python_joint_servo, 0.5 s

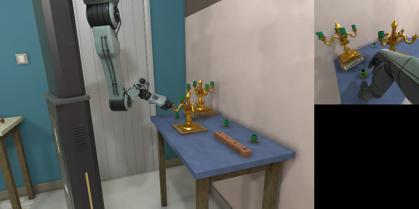R joints -44 8 89 -54 -82 135, 595 230 92, 68 18 -71, 27 -96 1, 33, tips 22 20 132, 21 92 133, 8 53 90, -13 48 79. Torso joints 724. Base. Camera -294 -857 470, 58 78 -25, 80 -60 -5
arm.servo_j([-0.768, 0.132, 1.550, -0.943, -1.425, 2.348])
arm.gripper.move(0.033)
arm.move_thumb(0.022, 0.020, 0.132)
arm.move_index(0.021, 0.092, 0.133)
arm.move_middle(0.008, 0.053, 0.090)
arm.move_ring(-0.013, 0.048, 0.079)
torso.move(0.724)
base.move(0.000, 0.000, 0.000)

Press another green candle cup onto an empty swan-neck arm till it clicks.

arm.servo_j([-0.616, 0.070, 1.489, -0.909, -1.191, 2.313])
arm.move_index(0.022, 0.092, 0.133)
arm.move_ring(-0.013, 0.049, 0.079)
